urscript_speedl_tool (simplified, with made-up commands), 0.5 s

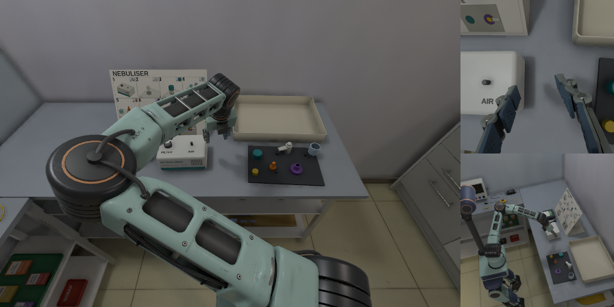R -52 544 566, -12 92 37, 96 1 30, 59. Head 1 49. Camera 690, 0 75 66, 100 0 0

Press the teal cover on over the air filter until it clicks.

speedl(in_tool([-0.092, 0.240, 0.037, -0.16, 0.04, 0.37]), a=5)
rq_move(146)
set_head([0.00, 0.00])
